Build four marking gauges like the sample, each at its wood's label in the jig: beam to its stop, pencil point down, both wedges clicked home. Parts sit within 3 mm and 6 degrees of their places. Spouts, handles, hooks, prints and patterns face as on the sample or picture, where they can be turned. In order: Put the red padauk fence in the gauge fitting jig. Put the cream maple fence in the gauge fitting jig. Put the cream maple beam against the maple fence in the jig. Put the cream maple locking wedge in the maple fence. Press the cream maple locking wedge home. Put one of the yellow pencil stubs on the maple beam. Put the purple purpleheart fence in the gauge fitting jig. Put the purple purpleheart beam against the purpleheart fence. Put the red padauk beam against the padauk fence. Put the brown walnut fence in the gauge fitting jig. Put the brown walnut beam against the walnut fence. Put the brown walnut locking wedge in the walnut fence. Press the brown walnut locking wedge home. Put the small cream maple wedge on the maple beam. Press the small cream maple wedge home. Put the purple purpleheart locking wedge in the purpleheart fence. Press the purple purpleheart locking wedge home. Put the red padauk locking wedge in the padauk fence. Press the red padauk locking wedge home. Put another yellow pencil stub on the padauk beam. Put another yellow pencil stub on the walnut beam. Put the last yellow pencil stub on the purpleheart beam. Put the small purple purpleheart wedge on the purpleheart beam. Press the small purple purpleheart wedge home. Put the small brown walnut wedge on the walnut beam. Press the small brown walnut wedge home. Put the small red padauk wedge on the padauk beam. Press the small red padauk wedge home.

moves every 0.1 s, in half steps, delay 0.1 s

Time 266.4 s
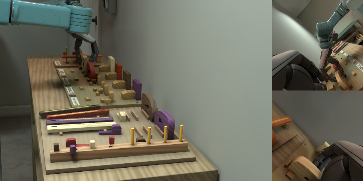C516 R451584661499600499595501531030t515524624i524569625m506569626e455533586 L439559701520585451468553578005t515463624i521444625m504443625e361544720

hold
R502486499
R502470495500496500500
R502456480500490500500
R501454461500480500500
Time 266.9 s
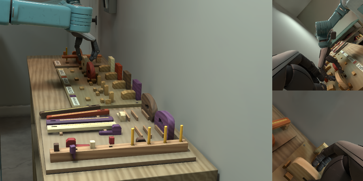C516 R452580661499600499594501533030t515524624i524570625m506569626e456531583 L439559701520585451468553578005t515463624i521444625m504443625e361544720

R503470434500468500500
R507488413500458500500e529488384
R510498394500450500500e522492354
R509500386500444500500e507494335
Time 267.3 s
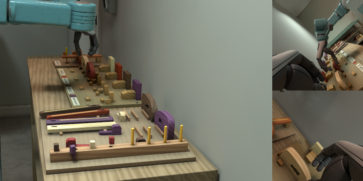C516 R453575646500600499583501555030t515524624i524570625m506569626e462528561 L439559701520585451468553578005t515463624i521444625m504443625e361544720

R506500380500442500500e488496325
R506502380500442500500e466494326
R508502380498442501500
R510500379498442501500
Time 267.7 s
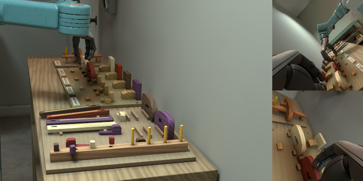C516 R454575621501600500554500584030t515524624i524570625m506569626e455527525 L439559701520585451468553578005t515463624i521444625m504443625e361544720

R510500379500442500500
R511502381501442502500
R511502381501442502500
R511500381500444500500
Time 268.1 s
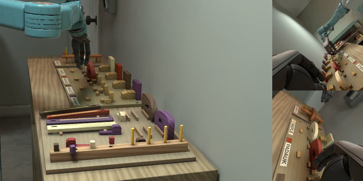C516 R456575597501600500515500599030t515524624i524570625m506569626e437525500 L439559701520585451468553578005t515463624i521444625m504443625e361544719

R510500379500452500500
R508500380499460503500
R508500380499472503500
R510500379499482503500i500499500e433502463
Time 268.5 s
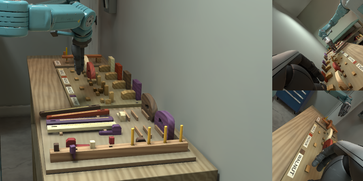C516 R457575572501600502483498599030t515524624i524570625m506569626e422522488 L439559701520585451468553578005t515463624i521444625m504443625e361544719

R509502377499490503500e436506470
R508502380499494503500e437500474
R508502380e447496481
R510502379498496501500
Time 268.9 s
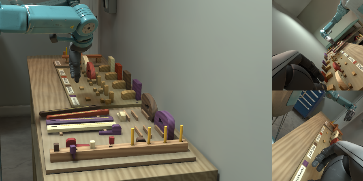C516 R459575547501600503477497597030t515524624i524569625m506569626e408523483 L439559701520585451468553578005t515463624i521444625m504443625e361544719

R510500379498496501500
R507500378499496503500
R507500378
R508502380499496503500
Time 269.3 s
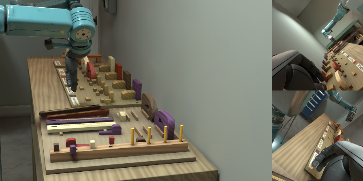C516 R461575522500600503474497597030t515524624i524569625m506569626e402522481 L439559701520585451468553578005t515463624i521444625m504443625e361544719

R509508381
R508516388
R506532404496498502500
R506546426496496502500
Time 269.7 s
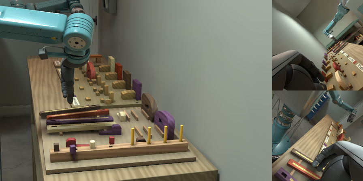C516 R462577499500600504473496596030t515524624i524569625m506569626e404522482 L439559701520585451468553578005t515463624i521444625m504443625e361544719

R506544452
R504532474
R502516488
hold
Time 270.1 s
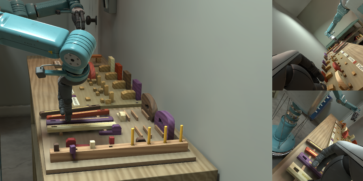C516 R463585490499600503471497596030t515524624i524569625m506569626e408523483 L439559701520585451468553578005t515463624i521444625m504443625e361544719

R500500500
hold
hold
R500506500
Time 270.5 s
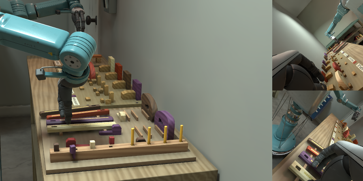C516 R463585490499600503471497596030t515524624i524569625m506569626e408523483 L439559701520585451468553578005t515463624i521444625m504443625e361544719

R500516500
R501528502
R501534502
R501530502
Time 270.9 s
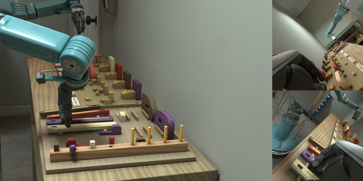C516 R463589490499600502471497596030t515524624i524569625m506569626e409524483 L439559701520585451468553578005t515463624i521444625m504443625e361544719

R500520500
R500510500500502500500
Rt500503500i500497500m500498500
Rt500505500i500495500m500496500
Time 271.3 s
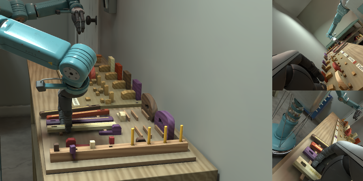C516 R463592490499600504472496596029t515524624i524569625m506568625e410524483 L438559702520585451468553578005t515463624i521444625m504443625e361544719

R501510497498500501500t500505500i500495500
Rt500505500i500495500m500496500
Rt500505500i500495500m500496500
Rt500504500i500495500m500496500
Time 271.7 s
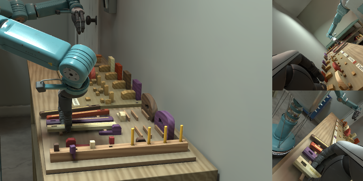C516 R463592490499600504472495596019t515530625i524563626m507565625e410525484 L438559702520585451468553578005t515463624i521444625m504443625e361544719

Rt500499500i499500500m500496501
Rt500506498i499497499m499500500
Rt501512497i499494498m500498499
Rt502517495i499492498m500497498
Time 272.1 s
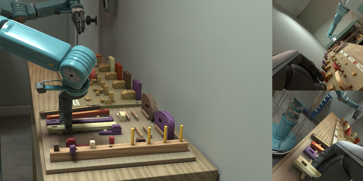C516 R463593490499600503472496596016t515530624i524561626m506562625e410525484 L439559701520585451468553578005t515463624i521444625m504443625e361544719

Rm500496498
Ri499491497m500494497
hold
Rm499495498
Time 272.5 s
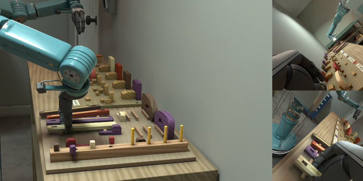C516 R463593490499600503472497596014t515532624i524561626m507562624e410524484 L439559701520585451468553578005t515463624i521444625m504443625e361544719

hold
hold
R500484511e492504497
R502466525
R507438549
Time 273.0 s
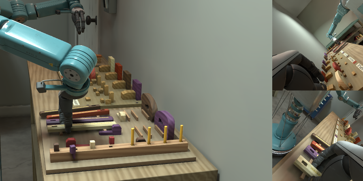C516 R463591491499600503472497596014t515532624i524561626m506562625e409525483 L439559701520585451468553578005t515463624i521444625m504443625e361544720

R510418572
R513414594
R518426610502500499500
R519452618
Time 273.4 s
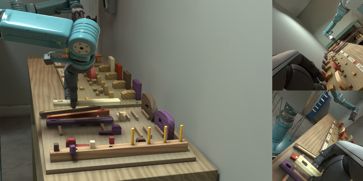C516 R465575507499600502472498596014t515532624i524561626m506562625e407523483 L439559701520585451468553578005t515463624i521444625m504443625e361544720

R518476620502498499500
R518492620
R520500620502500499500
R520502620
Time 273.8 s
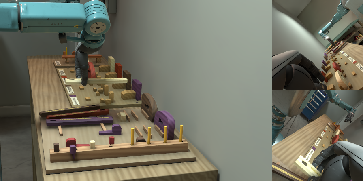C516 R469570532500600502471498596014t515532624i524561626m506562625e416522486 L439559701520585451468553578005t515463624i521444625m504443625e361544720

R520500620
R518500620
R518500620
R513500618501500497500
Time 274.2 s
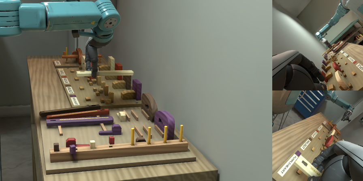C516 R473570557500600503471497596014t515532624i524561626m506562625e429523493 L439559701520585451468553578005t515463624i521444625m504443625e361544720

R505500615
R487500609
R470500604
R448500598502498499500e533496532
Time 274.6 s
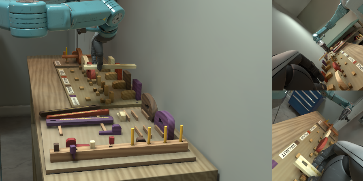C516 R473570581501600503471498596014t515532624i524561626m506562625e440525502 L439559701520585451468553578005t515463624i521444625m504443625e361544720

R432500591
R422498589
R418500589502500499500
R418500589
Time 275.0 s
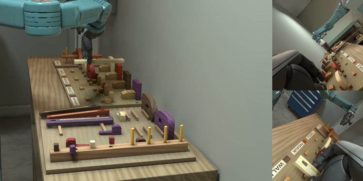C516 R458570600501600503471498596014t515532624i524561626m506562625e447524510 L439559701520585451468553578005t515463624i521444625m504443625e361544720

R418500589502500499500
R416500589e543490577
R415500587
R417498587502500499500
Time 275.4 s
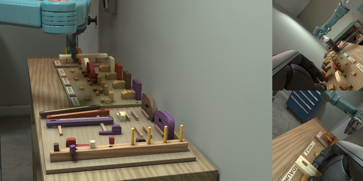C516 R441570619502600503470497595014t515532624i524561626m506562625e456523526 L439559701520585451468553578005t515463624i521444625m504443625e361544719

R418500589
R420506588
R424514582e516500617
R435532568
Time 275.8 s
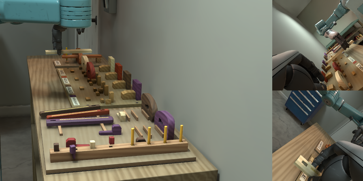C516 R424571637502600503470497595014t515532624i524561626m506562625e462523550 L439559701520585451468553578005t515463624i521444625m504443625e361544719

R449550554
R467566535
R484568518
R494554507
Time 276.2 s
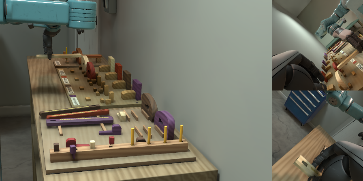C516 R415582647502600504470497595014t515532624i524561626m506562625e461531562 L439559701520585451468553578005t515463624i521444625m504443625e361544720

R498534501
R500516500
hold
hold
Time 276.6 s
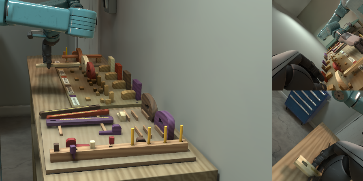C516 R414589647502600504470497595014t515532624i524561626m506562625e461534562 L439559701520585451468553578005t515463624i521444625m504443625e361544720

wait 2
R505498496500502500500
R513498495501506502500
R519498499
R521498504
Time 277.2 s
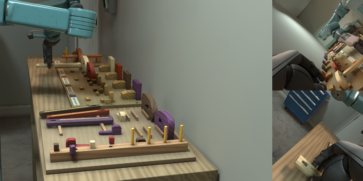C516 R416588647501600504473496596014t515532624i524561626m506562625e461534560 L439559701520585451468553578005t515463624i521444625m504443625e361544720

R518498506
R512500504
hold
hold
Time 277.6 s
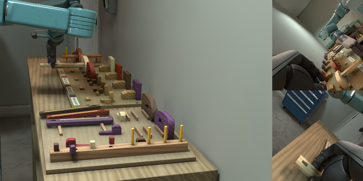C516 R419588648501600504473496596014t515532624i524561626m506562625e461533560 L439559701520585451468553578005t515463624i521444625m504443625e361544720

R500500500
Rm500494497
hold
R503500501
R510500504
R523500508e501488497
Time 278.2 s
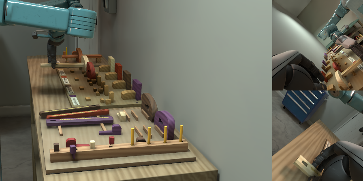C516 R420588648501600504473496596014t515532624i524561625m506562624e461533560 L439559701520585451468553578005t515463624i521444625m504443625e361544720

R535500511
R545500514
R550500516
R551498518
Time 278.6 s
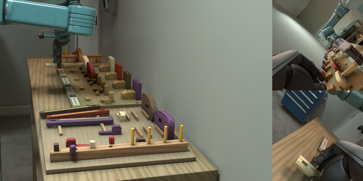C516 R427588650501600504473496596014t515532624i524561625m506562624e461531559 L439559701520585451468553578005t515463624i521444625m504443625e361544719

R550498516502502499500
R550500516
R549500514
R543500515
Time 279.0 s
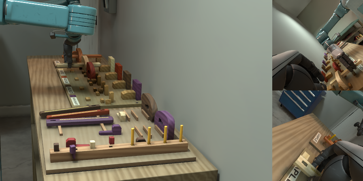C516 R438588654501600505474496596014t515532624i524561625m506562624e461531559 L439559701520585451468553578005t515463624i521444625m504443625e361544719

R533500512
R525500509
R518500506
R510500502500500500500t501507498i499496499m500497499
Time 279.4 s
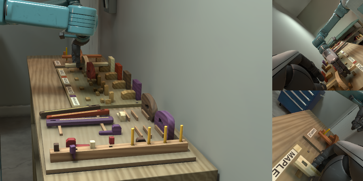C516 R444588656501600505474496596014t515532624i524561625m506562624e461532560 L439559701520585451468553578005t515463624i521444625m504443625e361544719

Rt501500500i500499500m500499500
Rt500499500i500501500m500501500
Rt500499500i500502500m500502500
Rt499499500i500502500m500503500
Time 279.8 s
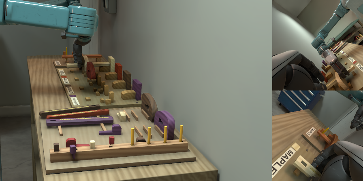C516 R445588656501600505473496596018t515529625i525562626m506563625e461532560 L439559701520585451468553578005t515463624i521444625m504443625e361544719

Rt500498500i500503500m500503500
Rt500496500i500505500m500504500
Ri499505500
hold
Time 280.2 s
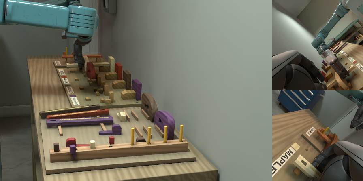C516 R445588656501600505474496596025t515527625i525566626m506567625e461532560 L439559701520585451468553578005t515463624i521444625m504443625e361544719

hold
Rm500500501
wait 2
R500468500e503476501
R500436500
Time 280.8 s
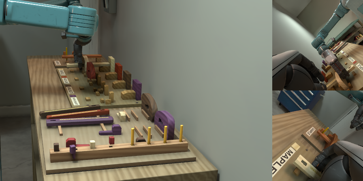C516 R445588656501600505474496596028t515525625i524568626m506568626e461530560 L439559701520585451468553578005t515463624i521444625m504443625e361544719

R500418500
R497422499
R498450501
R500482500
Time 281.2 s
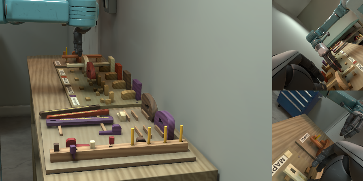C516 R445572656502600505474496596028t515525625i524568626m506568626e462523560 L439559701520585451468553578005t515463624i521444625m504443625e361544720

hold
hold
hold
Rt500499500i500501500m500500499
Rt500491502i499511502m499492494
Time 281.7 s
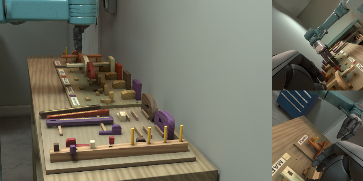C516 R445571656501600505474496596028t515525625i524569626m506568625e462523560 L439559701520585451468553578005t515463624i521444625m504443625e361544720

Rt500478502i497524502m499481478
Rt500469499i494531498m499479463
Rt500472497i494525496m499488462
Ri496514496m500495477
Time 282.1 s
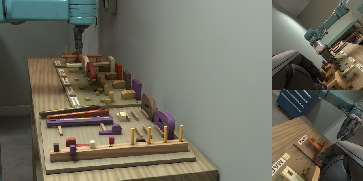C516 R445571656501600505474496596062t515495625i519600626m505545588e462523560 L439559701520585451468553578005t515463624i521444625m504443625e361544720

Ri496506498m501497490
Ri498501499m501499493
Ri499500500m501500495
hold
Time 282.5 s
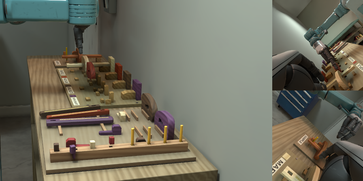C516 R445571656501600505474496596072t515488623i515605624m506544575e462523560 L439559701520585451468553578005t515463624i521444625m504443625e361544720

Rt500506501i499494501
R500496500t500511502i499488502
R500490500t500515501i500488501
R500490500t500512500i500488500
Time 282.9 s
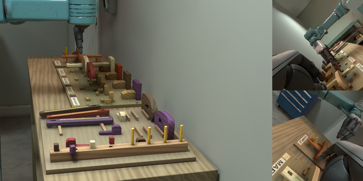C516 R445570656501600505473496596055t515499625i515595625m506544574e462523560 L439559701520585451468553578005t515463624i521444625m504443625e361544720

Rt500510500i500488500
Rt500510500i500488500
Rt500512500i500488500
Rt500510500i500488500
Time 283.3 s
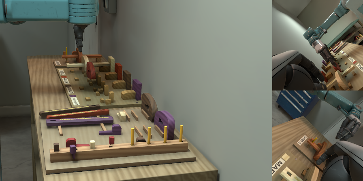C516 R445570656501600505474496596034t515512625i515579625m506544574e462522560 L439559701520585451468553578005t515463624i521444625m504443625e361544720

Rt500509500i500488500
Rt500509500i500490500 B498496503
Rt500510500i500495500 B494486511
Rt500501499i500497499 B489474522
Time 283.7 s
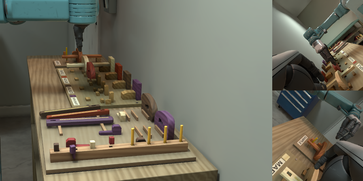C516 R445570655501600505472496596017t515524625i515567625m506544574e463522559 L438560701521585451467553578005t515463624i521444625m504443625e359544717

Rt501506498i501491498m500500498 B484462531
Rt500501500i501500500m499500500 B480452538
Rt500506499i500497499m500500499 B478446543
Rt501509498i501494498m500500497 B478444545
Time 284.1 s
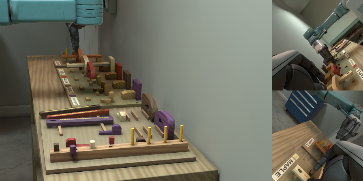C516 R441570646501600505462496592011t515527624i516564625m506544574e470522552 L429559690526585454458553574005t515463624i521444625m504443625e350544698

Rt500501501i499502501m500500501 B479446544
Rt500500501i500502501m500500501 B481451541
Rt500504499i500496499m500500499 B484459534
Rt500498500i500502500m500500501 B488470525
